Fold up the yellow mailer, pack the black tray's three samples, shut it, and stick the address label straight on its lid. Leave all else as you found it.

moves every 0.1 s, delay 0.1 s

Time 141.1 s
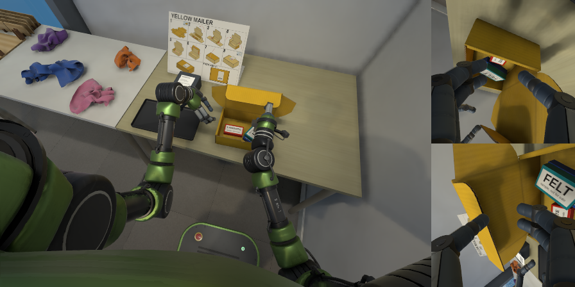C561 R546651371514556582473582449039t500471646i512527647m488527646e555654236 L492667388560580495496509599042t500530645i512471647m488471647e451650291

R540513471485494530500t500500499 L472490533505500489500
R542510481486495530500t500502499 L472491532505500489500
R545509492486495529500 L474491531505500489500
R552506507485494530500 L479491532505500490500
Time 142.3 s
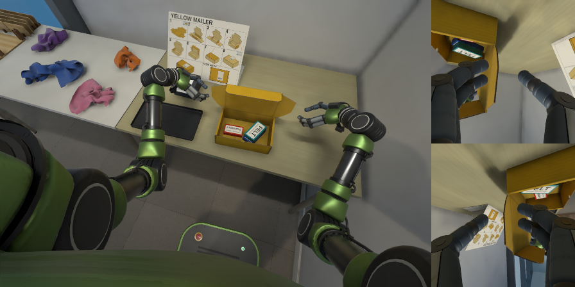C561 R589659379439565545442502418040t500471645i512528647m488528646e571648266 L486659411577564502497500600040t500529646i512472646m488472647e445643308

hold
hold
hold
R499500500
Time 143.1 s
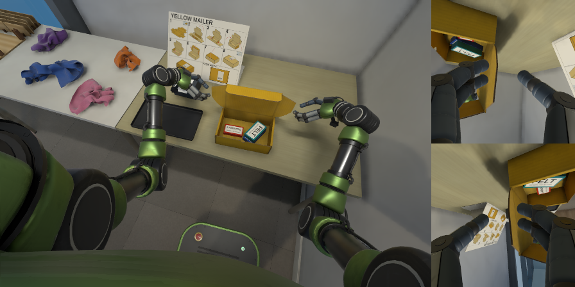C561 R585658384438565544442500418035t500473645i512525647m488526646e572646271 L488659411577564502497500600036t500527646i512474646m488474646e446643308

R470500506t500504500i500495500m500495500 L530499488t500495500i500505500m500505500
R467500509t500504500i500495500m500495500 L534499488t500495500i500505500m500505500
R474499508t500504500i500495500 L528499492t500495500i500505500m500505500
Rt500504500i500495500m500495500 L517499495t500495500i500505500m500505500
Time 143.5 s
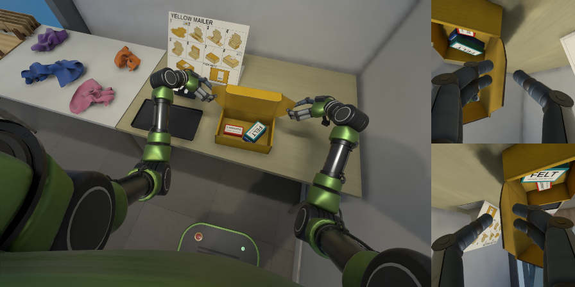C561 R577659386438564545441500419026t500478645i512520647m488521646e569647270 L496659408577564503496500600026t500522646i512479646m488479646e449644306

Rt500504500i500495500m500495500 Lt500495500i500505500m500505500
Rt500504500i500495500 Lt500495500i500505500m500505500
Rt500504500i500495500m500495500 Lt500495500i500505500m500505500
Rt500504500i500495500m500495500 Lt500495500i500505500m500505500
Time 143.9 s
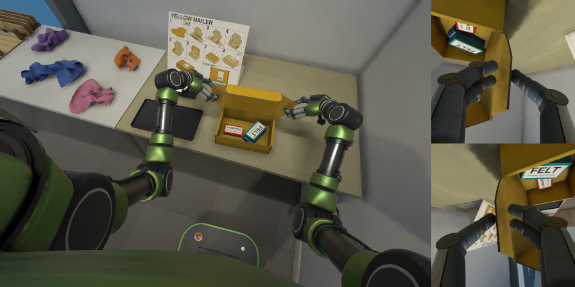C561 R575659387438564545441500419016t500482645i512514647m488516646e568647271 L499659407577564503496500600014t500516646i512485646m488484647e450645305

Rt500504500i500494500m500495500 Lt500495500i500505500m500505500
R500499499500501500500t500504500i500494500m500495500 L500499499500499500500t500495500i500505500m500505500
R498499497500509500500t500504500i500494500m500495500 L499500496500493500500t500495500i500505500m500505500
R496499494500518500500t500504500i500495500m500495500 L499500493500485500500t500497500i500505500m500502500
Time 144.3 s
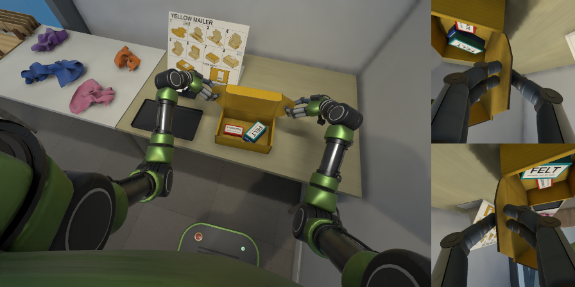C561 R575659387438564545441500420005t500487645i512508647m488510647e568647271 L499659407577564503496500600004t500511646i512491647m488489647e450645305

R494500491500524500500t500504500m500495500 L499500489500479500500t500499500i500501500
R493499490500526499500t500506497i500495497m500495497 L500500488500475500500t500492496i500505498m500507497
R493500491500525500500t500515492i500490494m500489494 L501500487500472500500t500483491i500510494m500513494
R492500492500523500500t500521488i500485491m500483491 L502500487500471500500t500477487i500515492m500518491
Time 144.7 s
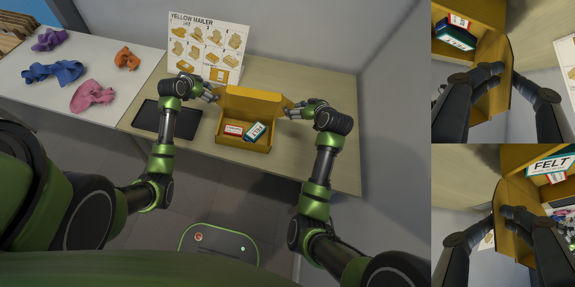C561 R573659385451565558423500436000t500488645i512503646m488509647e563650264 L499659405574564519475500597000t500509646i512494646m488490647e451648297

R491499492501523500500i500487493 L503499486500471500500t500479488i500513493
R490499491501524500500 L504499485501471500500m500518492
R488499490500525500500 L506499484501470500500i500512494
R486499491500526500500 L508499483501469500500
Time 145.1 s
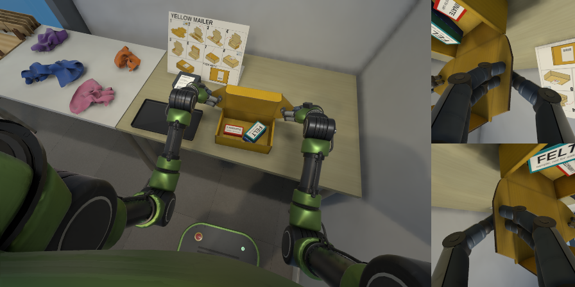C561 R571659383469564570408500460000t500490644i512502645m488508646e557652257 L499659401563565543443500582000t500508645i512496645m488491646e452652284

R484499492500525500500 L511499483500470500500
R482499494500524499500 L513499484500472500500
R481499496501521499500 L516499486500476500500
R480499498501517500500 L517498488501479500500
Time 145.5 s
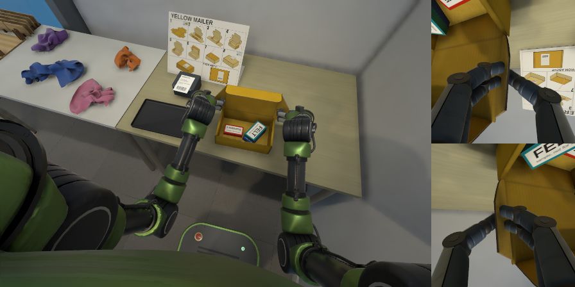C561 R567659381486565575402500482000t500490644i512503645m488506646e555653255 L502659397549565559423500564000t500508644i512495645m488492646e454653280

R481498500501513500500 L518498490501484500500i500515493m500514493
R482499501501511500500i500485493m500487494 L518499492501487500500
R485502498504508499500 L514502491504491499500
R488505493508506498500i500482491m500490494 L508506488508494498500i500517491m500512494
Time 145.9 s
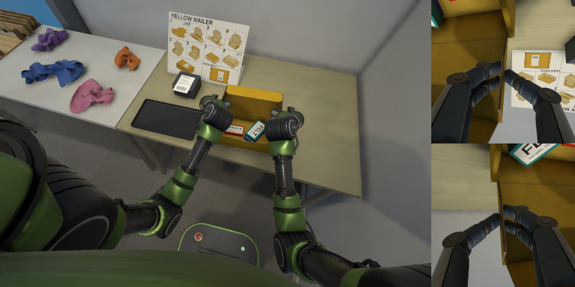C561 R562659381498564577400500498000t500490644i512506646m488504645e553652256 L506659395537564567413500548000t500508644i512493646m488494645e457652280

R491508489511504498500 L503508486511496497500
R492510486513502497500 L501510484513497496500i500519490
R493510487513501497500i500481490m500491496 L501511485513498496500
R494511488513501497500 L500512487513499496500
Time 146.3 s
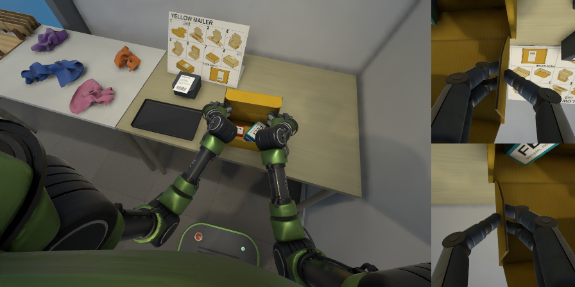C561 R560661378504555584400502503000t500490644i512506647m488503645e552653251 L507661391535555576410497543000t500507644i512492646m488495645e455653275

R495511489513501497500 L500512488513500497500
R495512489513501497500 L500513488512500497500
R496513490512501497500 L499514489511499497500
R496514490511501498500 L499515489510499497500
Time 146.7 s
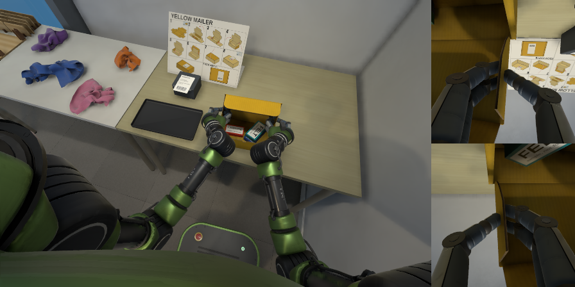C561 R560664375508542590400505506000t500490644i512506647m488503645e553654243 L506664388535542584409495541000t500507644i512492646m488495645e450654268

R496515491510500498500i500480489m500492496 L499516490510499498500
R496515491509500498500 L499517490509499498500
R497516492509500498500 L499518491509500498500t500481491i500520490m500511495
R497517492508500498500 L499519492508500498500
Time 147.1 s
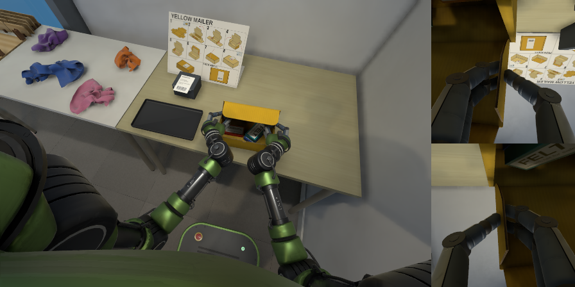C561 R559668373509531594401506508000t500490644i512506647m488503645e554654238 L506668386535531588408493539000t500507644i512492646m488494645e447654264

R497518493507500498500 L499520492507500498500
R497519493507500498500 L499521493506500499500
R498515495 L499517495504501499500
Rt500518491i500479487m500493496 L500512497502501500500i500521488m500510495
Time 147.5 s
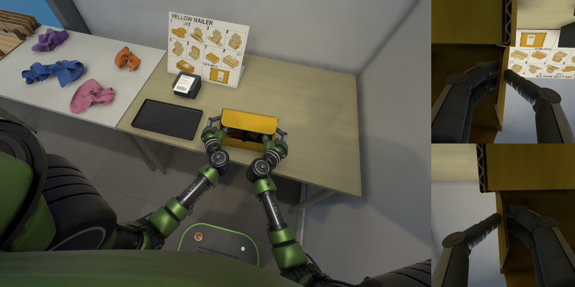C561 R558673370511521597401507509000t500491644i512506647m488503645e555654235 L505673383535521591408492538000t500507644i512492647m488494645e444654262

R499505499500499499500 L500507499
hold
hold
hold
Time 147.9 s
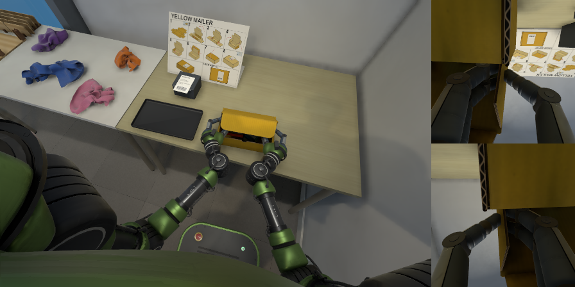C561 R558674370510520597401508509000t500491644i512506647m488504644e555654234 L505673383536520591408492538000t500507644i512492647m488494645e444654262

Rt500514493i500482490m500494498
Rt500505498i500493497m500498499
Rt500499500i500501500m500501500
Rt500498500i500502500m500502500
Rt500498500i500503500m500503500
Rt500497500i500504500m500504500 Lt500482491i500522487m500510496
Rt500488501i500515500m500514502
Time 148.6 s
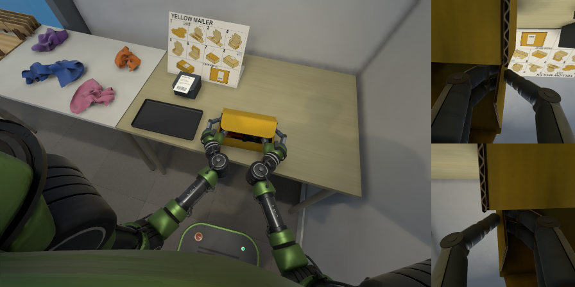C561 R558674370510521597401508508002t500487644i512508647m488505644e555654234 L505674383536520591408492538000t500507644i512492647m488494645e444654262

Rt500477501i500518500m500521502
Rt500470500i500524500m500528502
Rt500478500i500520500m500522501
Rt500492500i500513499m500514500
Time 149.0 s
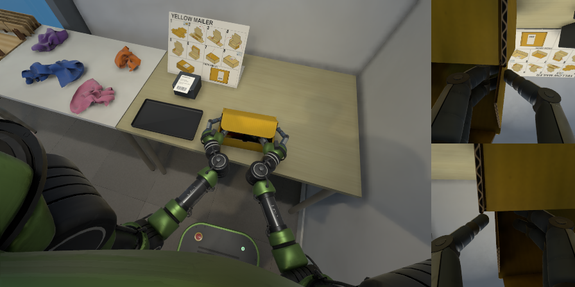C561 R558674370510521597401508508041t500467645i512526647m488524646e555654234 L505674383536520591408492538000t500507644i512492647m488494645e444654261

Rt500501500
R500499498m500503500
R498500486t500502500
R495501472i500501500 Li500523486m500509496
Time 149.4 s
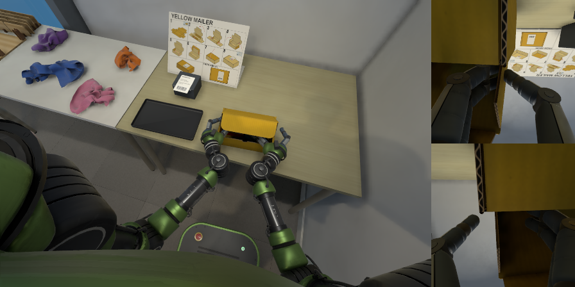C561 R558674370510521597401508508062t500459645i512538647m488538647e555654234 L505674383536520591408492538000t500507644i512492647m488494645e444654261

R494502457499499499500
R495500448497496498500
R498497440492491496500
R500492438487486493500
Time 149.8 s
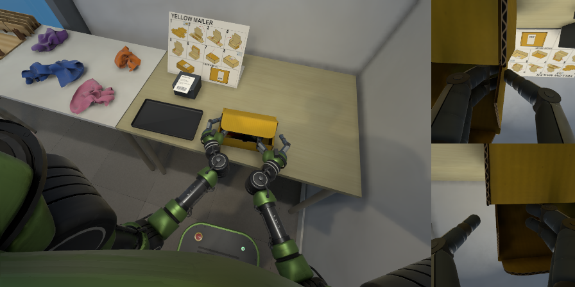C561 R557675360509523597401509507062t500459645i512539647m488539647e558653225 L505674383536520591408492538000t500507644i512492647m488494645e444654261

R498483446481480490500
R495473460477475487500
R492465476475473486500
R491461487475472486500
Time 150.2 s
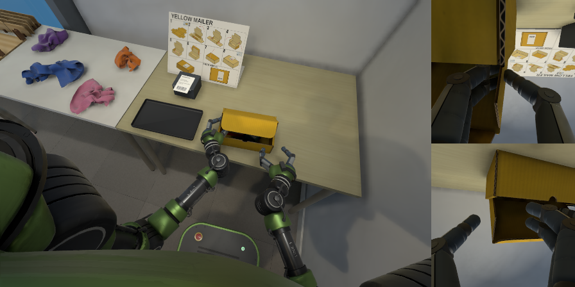C561 R555671342492543590403518483062t500459645i512539647m488539647e561647204 L505674383536520591408492538000t500507644i512492647m488494645e444654262

R489460496476472485500
R488461502475471485500
R484463510474469485500
R481466519473468484500 Lt500483491i500524485m500509497
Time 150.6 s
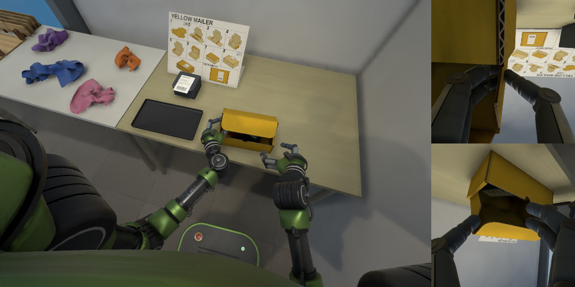C561 R552659340477567570416523451062t500459645i512539647m488539647e556650212 L505674383536520591408492538000t500507644i512492647m488494645e444654262

R478469529472467484500
R476471537471467484500
R475472542470467484500
R474472545471467484500
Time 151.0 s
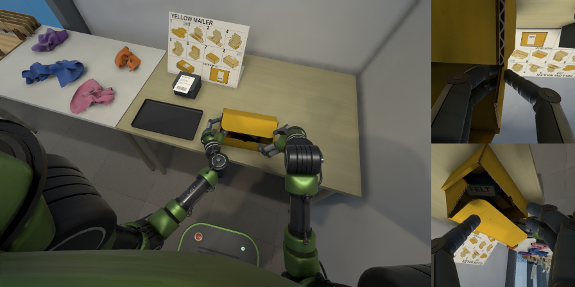C561 R545651348472588538441515421062t500459645i512539647m488539647e554654248 L505674383536520591408492538000t500507644i512492646m488494646e444654262

R474477547472470485500
R475486550475473486500
R478500548481479490500
R484516541489487494500
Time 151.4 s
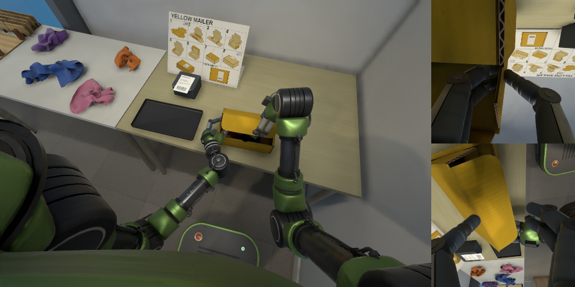C561 R538646360479598505467498406062t500459645i512539647m488539647e551646275 L505674383536520591408492538000t500507644i512492646m488493646e444654261

R490528529
R495533516
R498529507 Lt500484492i500525484
hold
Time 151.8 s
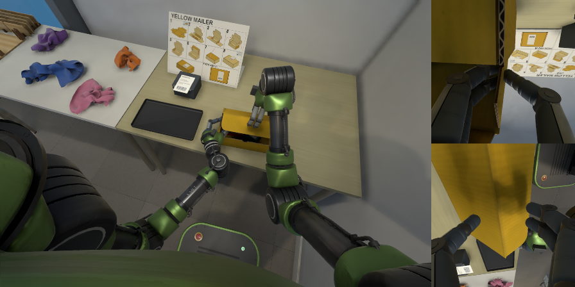C561 R534652371484599493478490403062t500459645i512539647m488539647e548641285 L505674382536520591408492538000t500507644i512492646m488493646e444654261

R500509500
hold
hold
hold
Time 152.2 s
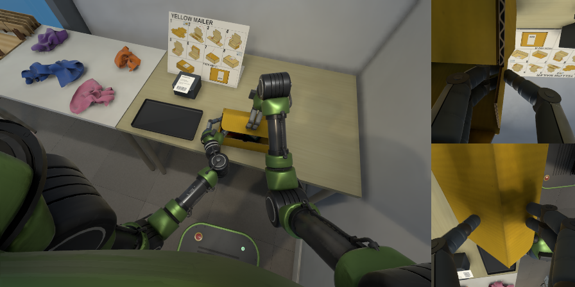C561 R534656372484599494478490403062t500459645i512539647m488539647e548642284 L505674383536520591408492538000t500507644i512492646m488494646e444654261

hold
hold
hold
R500501499
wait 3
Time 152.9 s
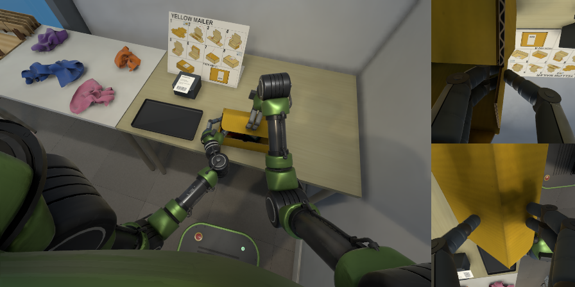C561 R534657372484599494478490403062t500459645i512539647m488539647e548642283 L505674383536520591408492538000t500507644i512492646m488494646e444654261

L500499499500500500500
hold
hold
R500499499
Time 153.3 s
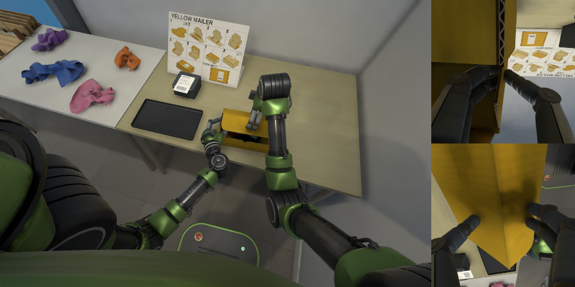C561 R534657372484599494478490403062t500459645i512539646m488539647e548642283 L505673382536519591408492538000t500507644i512492646m488493646e444654261

Lt500487494i500521488m500507497
R500499499499500500500 Lt500494498i500510495m500503499
R501500500 L500501499t500501500i500499500m500499500
R501500500498500500500 L497503489498500501500t500502500i500498500m500498500
R501501500498500500500 L493505477t500503500i500497500m500497500
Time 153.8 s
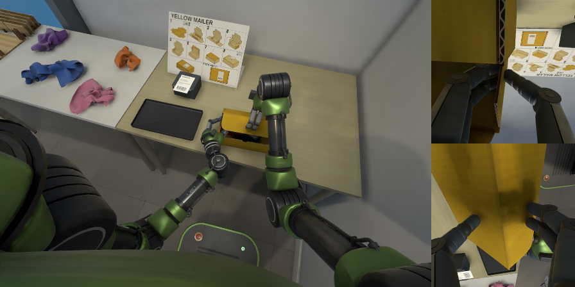C561 R534657372484598493478489403062t500459645i512539647m488539647e548642284 L505673382536519591408492538000t500508645i512491647m488493646e444654261

R501500500498500501500 L486505467t500503500i500497500m500496500
R501500500498500501500 L478502462500500501500t500511500i500489499m500489500
R501500500498500501500 L466499466t500515501i500486500m500485501
R502501500i500499500 L454496473m500486500
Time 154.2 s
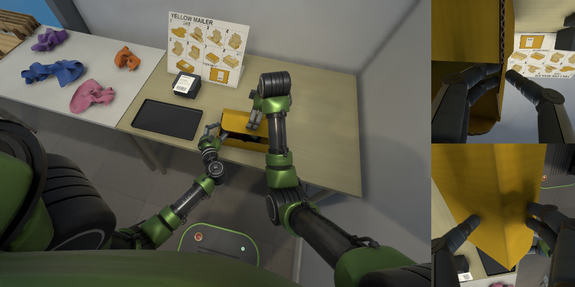C561 R534657372483598490478487403063t500459645i512540647m488539647e549641285 L501675373536521591408492538014t500516645i512484646m488484647e436653253

R501507500504500499500 L445490486
R501515499512500497500 L441485497t500503500i500497500m500496500
R501521498517500496500 L443480506t500502500m500499500
R501524497519500495500 L448478511m500501500
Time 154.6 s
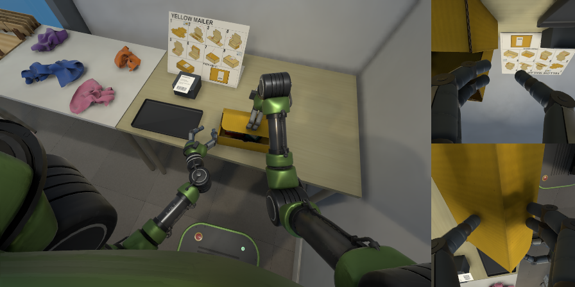C561 R535659372484598493478490403062t500459645i512539646m488539647e549642283 L487673369536521591408492539034t500525645i512475647m488474647e431650243

R500525497519500496500 L462482510
R500525498518500496500 L477488507
R500519498514500497500 L490495503
R500512499t500501501
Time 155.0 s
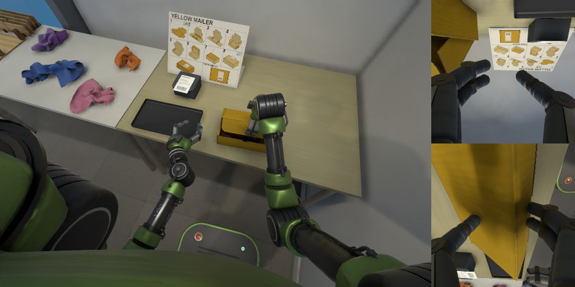C561 R535666373489599512478510403063t500459645i512540646m488539647e549648271 L473667372536521591408492539035t500527645i512475647m488474647e435649236

R500506499i500498501
hold
hold
Ri500497500
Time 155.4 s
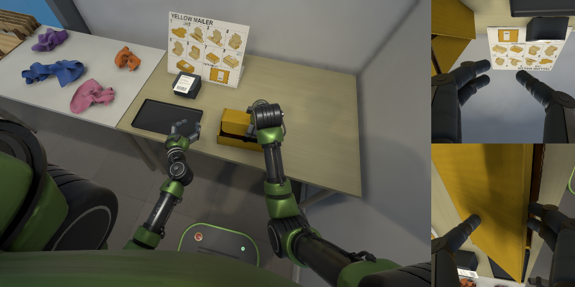C561 R535668373490598520478517404063t500460646i512540647m488540647e550650266 L472667373536521591408492538035t500527645i512475647m488474647e435649236

L500499500500499499500t500503500i500497500m500498500
R499506497504499499500i500496500m500498500 L496497507498497492500
R499511495509499498500 L492493517497493482500t500502500m500498500
R498515492509498498500t500500499i500496499m500498499 L488490525495490475500
